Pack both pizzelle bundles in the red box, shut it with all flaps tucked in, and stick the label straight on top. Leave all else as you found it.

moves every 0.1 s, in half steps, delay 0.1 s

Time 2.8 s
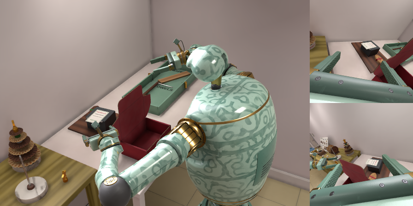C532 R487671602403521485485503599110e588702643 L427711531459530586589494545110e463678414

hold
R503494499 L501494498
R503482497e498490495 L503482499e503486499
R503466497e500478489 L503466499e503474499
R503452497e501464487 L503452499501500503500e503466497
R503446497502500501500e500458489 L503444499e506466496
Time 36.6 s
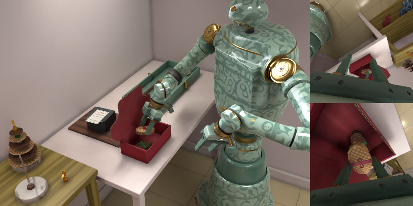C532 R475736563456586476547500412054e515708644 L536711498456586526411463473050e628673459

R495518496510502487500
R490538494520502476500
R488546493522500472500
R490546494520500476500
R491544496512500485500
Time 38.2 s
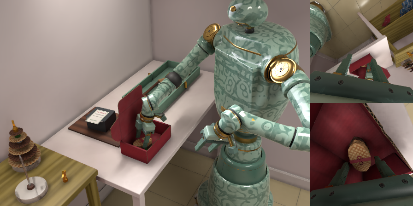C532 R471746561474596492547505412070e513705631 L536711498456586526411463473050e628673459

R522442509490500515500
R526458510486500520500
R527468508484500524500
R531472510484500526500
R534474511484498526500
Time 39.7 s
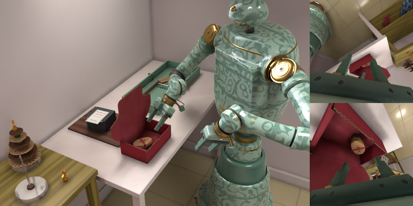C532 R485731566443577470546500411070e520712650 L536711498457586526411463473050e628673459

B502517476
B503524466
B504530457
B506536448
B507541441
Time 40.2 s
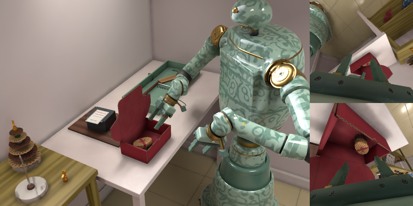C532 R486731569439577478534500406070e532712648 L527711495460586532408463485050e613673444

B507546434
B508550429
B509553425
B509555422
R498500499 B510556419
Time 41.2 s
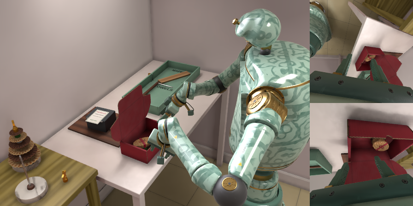C532 R495731581437577514478500403070e577712623 L490711496484586548415463537050e535673407

B507547433
B507542440
B506536448
L501498503 B505531456
B503525465
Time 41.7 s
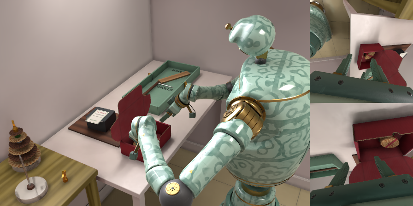C532 R501731584442577528456500410070e589712608 L476711503496586551425463556050e502673406

B502518475
B501510485
hold
hold
hold
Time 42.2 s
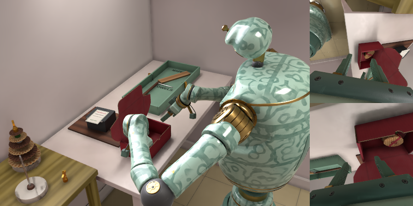C532 R502731585444577530453500412070e591712604 L474711504497586551428463558050e494673407

hold
hold
hold
R501498503500498500460 L499500502500500500480
R495486513501484498500 L487500512500500494500
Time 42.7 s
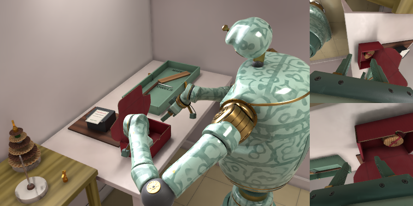C532 R502730585443577529454500411044e591712604 L474711505498586551427464558030e494673407

R488474525499470497500 L474500522502498490500
R485470533497464497500 L468502528502498488500
R488470532499462497500 L466502527501498487500
R490470531498460499500 L466502527501498487500
R490470531498462499500 L466500527502498488500
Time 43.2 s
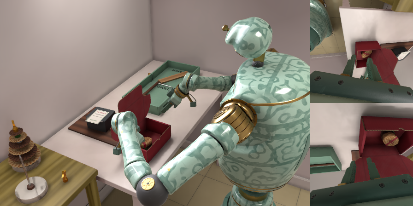C532 R498723593438578508487500401030e595701617 L465711512507585552422472557030e489677416

R490472532498462499500 L468500528502498488500
R490474531498462499500 L466500527502498488500
R492474531497462501500 L466500527502496488500
R493474529497462501500 L466502526502496488500
R495474530497462501500 L468502526500498489500
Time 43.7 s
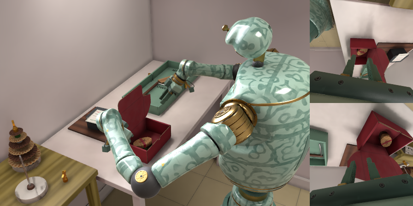C532 R496717600439578487519499402030e597692624 L457712519516583554419480555030e484680427

R495476530497462501500 L466500527500498489500
R492478531497460501500 L466500527502498488500
R490482531497460501500 L466500527502498488500
R489484528499462504500 L466500527502496488500
R488488530499462504500 L466500527502496488500
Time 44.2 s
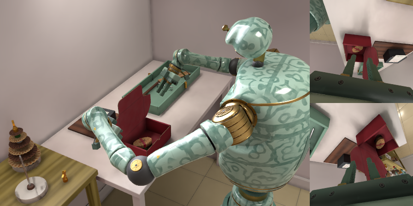C532 R493711609448577463555497417030e593686626 L446712527525579556416490553030e480679441

R487494529499462504500 L468502528502498490500
R483500528499462504500 L469504529502498490500
R480506524500462504500 L476508529500498489500
R478512519500462504500 L479512531501498492500
R475524510500466504500 L481514531501498492500
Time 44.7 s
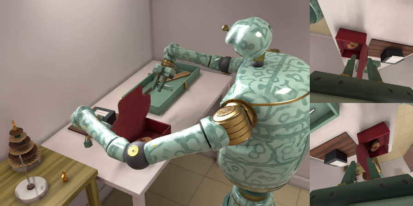C532 R488713616462575446581499441030e578682623 L439715535532576557415497552030e478677456

R475532499500472504500 L482514530501498492500
R484522496 L490508520
R496508499500496500500 L498502506500498500500
hold
hold
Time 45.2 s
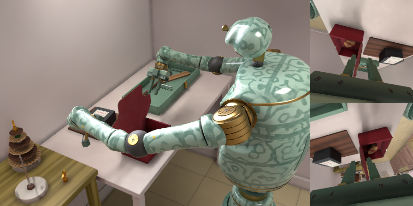C532 R485717616466574442586500450030e569680618 L438716539534574557414500551030e478675465

R500498500
hold
R498506495502500501494 L504506506500500500494
R492520486502502501500 L511518515
R487532478500502500494 L517530522
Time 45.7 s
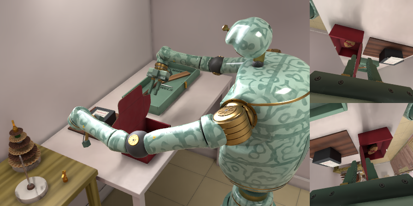C532 R484718615466574443586500449024e569681618 L439718540534574558414500551024e479676466

R486534475 L518532524500500500494
R485532473500500500496 L518532526
R485532473 L516532525500500500495
R490526481 L512524518
R495512490 L507512509
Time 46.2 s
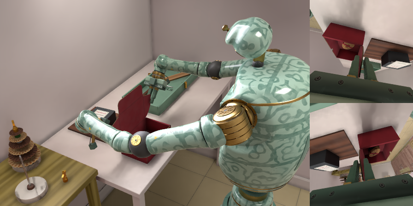C532 R480728608466574442586500449014e566684613 L443727547534574557414500551013e481680470

hold
hold
R502498501500500500495 L501498498500500500495
hold
R502498501500500500497 L500498500500500500497
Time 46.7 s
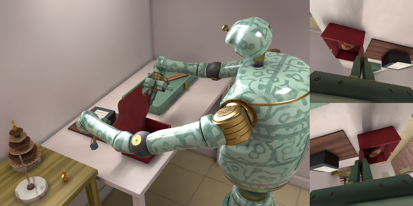C532 R480728608466574442586500449008e566685613 L443727547534574557414500551007e481680470

hold
R500498500500500500497
hold
R503498499500508500500 L503498497500490500497
R508500495500524500504 L508500495499476502500
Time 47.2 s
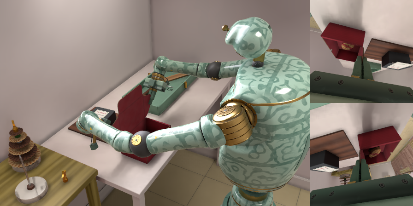C532 R480727608465574443585500447002e567685613 L443727547533574558413500549002e481681469

R512500492502536501500 L514500492499466502500
R514498491500538500500 L517500494500462500504
R513498490500538500500 L517500494500462500500
R511500489500538500500 L515500495500462500500
R509500488500538500500 L516500498500462500500
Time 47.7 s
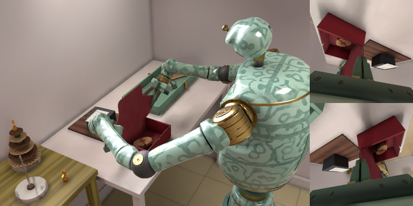C532 R483727605447574459562501422002e583693618 L446727546511574566401500517002e483688450

R509500488501538498500 L516500498500462500500
R507500488501538498500 L515500499500464500500
R507500488501538498500 L514500501500464500500
R505500487501536498500 L514500501500462500500
R505500487501536498500 L514500503500462500500
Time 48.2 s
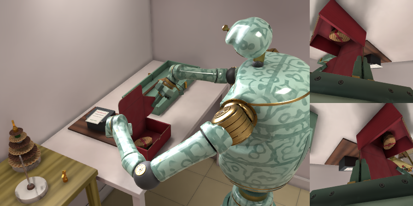C532 R484727602436574479531501405002e591697619 L450727546487574566402500481002e486691442

R503502486499538497500 L514500503500464500500
R503502486499538497500 L513500505500464500500
R501502486501538498500 L515500506500462500500
R501502486501536498500 L514500508500462500500
R501502486501536498500 L512500507500464500500
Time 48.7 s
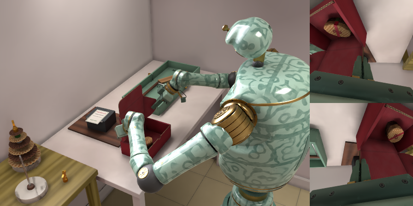C532 R485727598432573505493500400002e591702614 L454727547463574556416500445002e488695445

R499502485500536500500e481532460 L512500509501464503500
R499504485503536503500e483534455 L514502508504464506500e516524530
R502506484503536508500 L517504507507464509500
R505510482506534513500 L518506505510468513500
R507512483508528518500 L518508503512472518500
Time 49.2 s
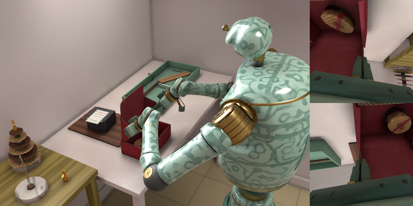C532 R485728594432568528463501407002e588711603 L458728548443569546436499423002e494703452

R510516485513522522500 L517512500517478522500
R511520487515514527500 L516516498520486527500
R513522490518508531500 L516518493520494531500
R514524492521504530500e539512498 L516520493520498531500e524518473
R513524494521500530500 L514522492520500531500e522516476
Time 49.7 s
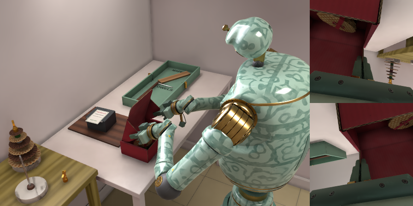C532 R488732591421543544451500413002e596717597 L462732548424543548446499416002e503711448

R512524496521500530500 L511522494518500531500e524518483
R510526495521502530500 L511524494519500533500e526518489
R508526495523502530500 L509524493519500533500e527518498
R508520497517500524500 L508520495514502525500e522514500
R504510500509500510500 L507510498506502513500e508506501
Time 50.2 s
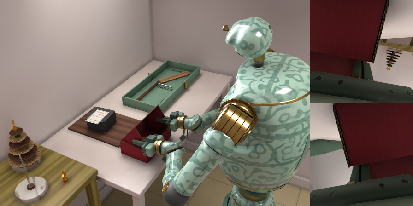C532 R491738589413512548452501412002e602720595 L464738546416512552447498415002e509716446

hold
hold
hold
R497500501501502498518
hold
hold
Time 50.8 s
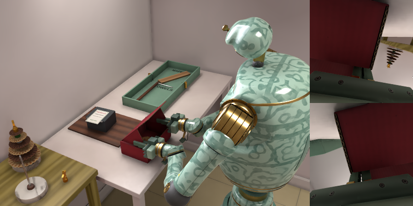C532 R491739589413510549451502413020e602720594 L464738546416510553447498415002e509716446

L498500499500500500500
R516496491
R544494474
R562480473501498496536
R562456485505494491500
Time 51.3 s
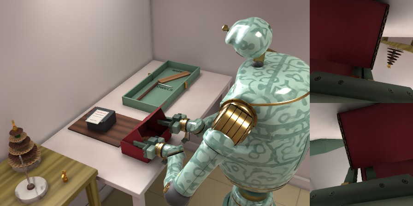C532 R497738586413511549451502413020e609721594 L464738546416510553447498415002e509716446

R543442504511492483500e536476544
R524444522514488475500e517462560
R509450538516484470500e505454569
R502452544517482468500e498448572
R495452541516482470500e489446567
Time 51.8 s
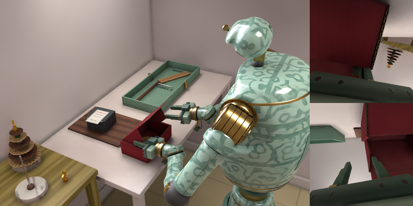C532 R505724591412524541464521409056e614711610 L464738546416510553447498415002e509716446

R489448539514482469500e481442561
R488448532514484469500e473442552
R484446524514482469500
R480444514514482469500
R477444504514482469500
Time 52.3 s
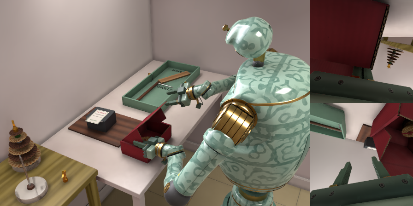C532 R502711599416543531488542410056e606696623 L464738546416510553447498415002e509716446

R472446494513482471500
R471448487514480469500
R470452478514480469500
R469456469513480471500
R470464462513480471500
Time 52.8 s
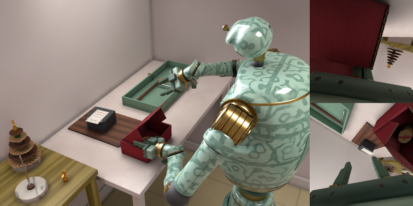C532 R493696595426563524520555419056e587685625 L464738546416510553447498415002e509716446

R470470456514480469500e416454484
R472480450514480469500e418452479
R474488445513478471500
R478496442515478472500
R480500441515478472500
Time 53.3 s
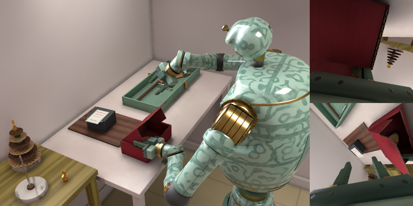C532 R487692583440577521547556432056e566674618 L464738546416510553447498415002e509716446

R480506441515480472500
R481512443515480473500
R484526447514480475500
R486544454512482479500
R488542465508488486500
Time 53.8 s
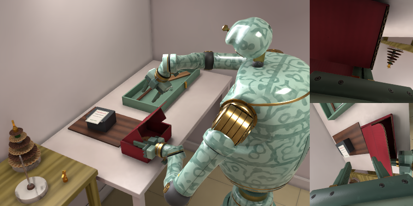C532 R481698567458587524573548453056e552669606 L464738546416510553447498415002e509716446

R496522483
hold
R502500501500500500500
hold
hold
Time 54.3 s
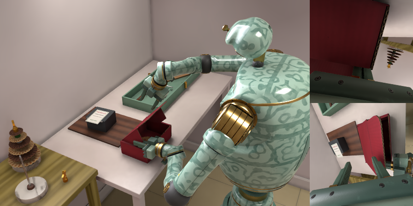C532 R480701565460588524576547455056e550670604 L464738546416510553447498415002e509716446

R524518494500498500500
R545542490500496500500
R540558490497498497500e522542509
R524564492494500489500e516544498
R506568500493500484500
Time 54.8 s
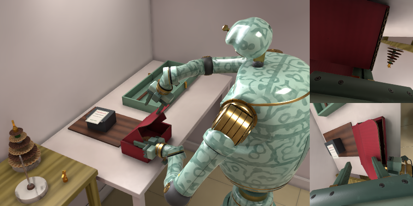C532 R488711563462590521578544455055e554677605 L465738546416509553447498415002e509716447

R495566507494498487500
R487556512497498490500
R483546517498500493500
R478536517498500495500
R476528517500500496492 L498498499
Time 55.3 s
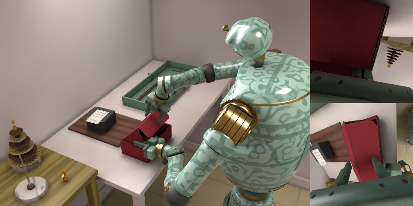C532 R484723565469593517581536453056e555683602 L465738546416509553447498415002e509716446

R478520517
R481510516500500500500
R487504510
hold
hold
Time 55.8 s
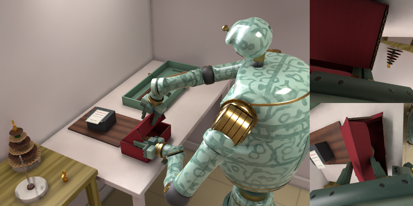C532 R480726568471594516582533453048e554684601 L464738546415510552447498415002e509716447

R499502504502500501487
hold
hold
hold
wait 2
L503500499500502500516
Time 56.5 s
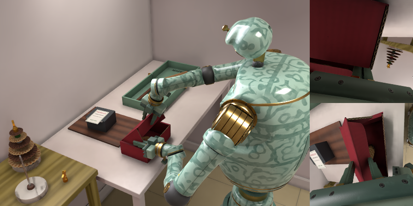C532 R480726568470594517582534453036e554684601 L464738546415511552448498415002e509716447

hold
R499500502
hold
L517496489
L550492470
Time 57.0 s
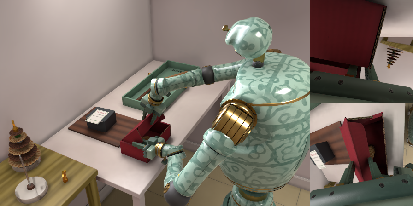C532 R480726568470594517582534453036e554684601 L465738545416511553447498415018e510716445

L576490454
L585488447e537508450
R505508498505500508500 L557490443503498497512e522496449
R511520494514500520500 L500492440509498488500
R516530491517500528500 L453494450516496481500
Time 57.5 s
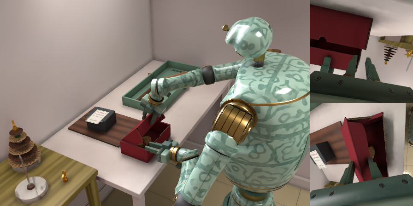C532 R480727568466592519580539454036e556686602 L480736533416512552447500415030e516716431

R516534491517500528500 L433492468520494476500
R516534493514500525500 L429490483522494472500
R514532492511500517500 L428490493522494470500e468474490
R514528492501500503500 L427492500523494468500e465476497
R516522491491500484500 L430492503523494468500e469478503
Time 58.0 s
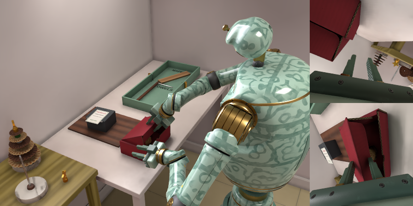C532 R485735565448580530569560460037e562693602 L460734527418524552456532416030e508709426

R520520488484500470509 L431490505522494470500e470480505
R523514485479500466500 L432488510522494470500
R522512487481500471521 L434490515522494470500
R516514491488500480500 L435490518522494470500
R508520495495500490500 L438490517522496470500
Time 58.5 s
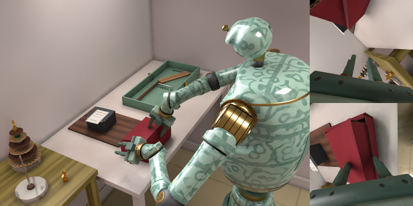C532 R489739563467593519580538454068e560692601 L444731529423534554472557423030e501705430

R506528496 L436490516522496470500e467474519
R506530496498500499500 L438490517522494470500e466474521
R505528498 L438490517524494471500e467474524
R503524499 L438490515524494471500
R502518501 L439490513522494470500
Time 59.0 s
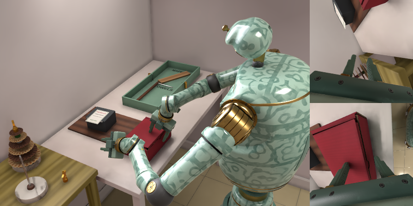C532 R490745562470594517581535453068e562695600 L426729534431542559494578438030e492698436

R502512501 L453490510518496477500
R502508501 L477494504
hold
L500500500500500500500
hold
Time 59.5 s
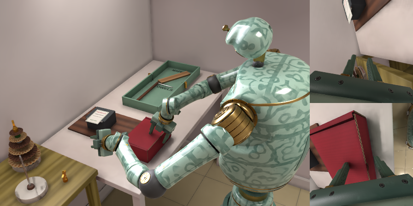C532 R490747562469593518581536454069e562696600 L418728536435544562506584446030e489695438

hold
R502504501
R502498501
R502492501
R501480503 L502498501
R503448508501498498500
R510424519503496499500
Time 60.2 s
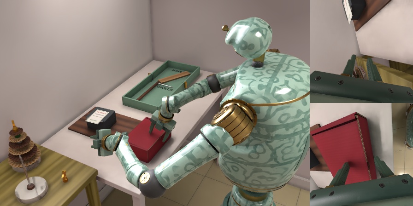C532 R491742563470594517582534454068e561693601 L419727536435544562506584446030e489695439

R521428540509486499500
R530446561514476497500
R537460575519472496500
R540464580519472496500
R542466581519470496500
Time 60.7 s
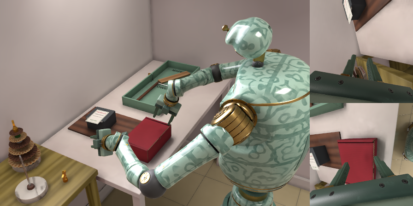C532 R499728578468592523589537476068e569685615 L419728536435544562506584446030e489695439

R537470577519472496500
R524482548512484496500
hold
R500498500
R500500500500500500500
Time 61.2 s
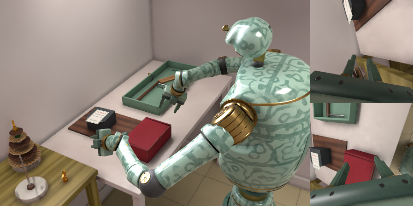C532 R504724589466590526592537491068e576682622 L418728536435544562506584446030e489695439

hold
hold
R501498498 B500501499
B503506490
B508515473
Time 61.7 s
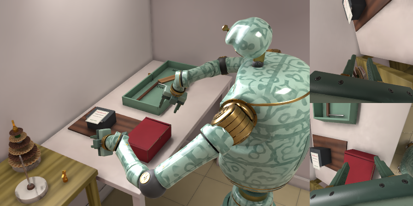C532 R504724589466590526592537490068e577682622 L418727537436544562506584446030e488695439

B514524455
B517530444
B518531442
B516528448
B512521461
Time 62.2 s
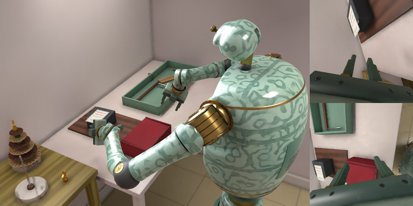C532 R508724597473590533588537472068e585682615 L413728564450545574495584446030e463695452

B506511480
hold
hold
hold
hold
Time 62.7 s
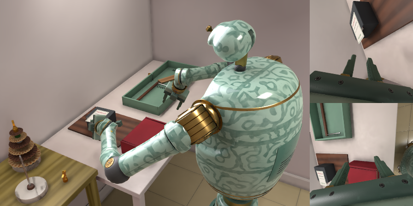C532 R508724598473590533588537470068e587682613 L413727567451544575493584446030e459695455

L505520526500500500496
L509540553
L511548566
L506544567
L498530561
